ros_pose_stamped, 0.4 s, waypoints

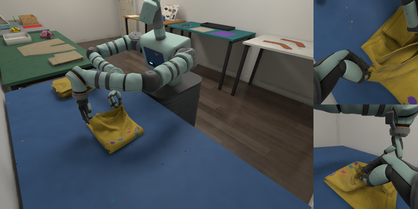R 485 158 86, 0 71 -70, 93 27 27, 0, tips 14 39 102, 19 49 106, 4 45 105. L 638 163 83, 1 64 -77, -20 76 62, 0, tips 11 -37 102, 17 -45 105, 4 -45 104. Base. Camera 780 802 582, -52 -63 -57, -77 64 0
right_pose: {position: {x: 0.4855, y: 0.1578, z: 0.0858}, orientation: {x: -0.513, y: -0.766, z: -0.321, w: 0.217}}
right_gripper: {position: 0.0000}
right_thumb: {thumb_x: 0.0139, thumb_y: 0.0386, thumb_z: 0.1023}
right_index: {index_x: 0.0190, index_y: 0.0488, index_z: 0.1056}
right_middle: {middle_x: 0.0038, middle_y: 0.0452, middle_z: 0.1046}
left_pose: {position: {x: 0.6377, y: 0.1632, z: 0.0833}, orientation: {x: -0.094, y: 0.936, z: 0.337, w: 0.037}}
left_gripper: {position: 0.0000}
left_thumb: {thumb_x: 0.0113, thumb_y: -0.0368, thumb_z: 0.1022}
left_index: {index_x: 0.0172, index_y: -0.0454, index_z: 0.1048}
left_middle: {middle_x: 0.0039, middle_y: -0.0450, middle_z: 0.1043}
base: {forward: 0.0000, left: 0.0000, turn_left: 0.000}

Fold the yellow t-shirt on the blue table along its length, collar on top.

right_pose: {position: {x: 0.4856, y: 0.1786, z: 0.1170}, orientation: {x: -0.514, y: -0.766, z: -0.320, w: 0.217}}
right_thumb: {thumb_x: 0.0161, thumb_y: 0.0617, thumb_z: 0.0891}
right_index: {index_x: 0.0168, index_y: 0.0286, index_z: 0.0961}
right_middle: {middle_x: 0.0042, middle_y: 0.0361, middle_z: 0.0995}
left_pose: {position: {x: 0.6374, y: 0.1833, z: 0.1142}, orientation: {x: -0.095, y: 0.948, z: 0.301, w: 0.034}}
left_thumb: {thumb_x: 0.0159, thumb_y: -0.0603, thumb_z: 0.0892}
left_index: {index_x: 0.0165, index_y: -0.0270, index_z: 0.0954}
left_middle: {middle_x: 0.0044, middle_y: -0.0367, middle_z: 0.0999}
base: {forward: 0.0000, left: -0.0003, turn_left: -0.001}
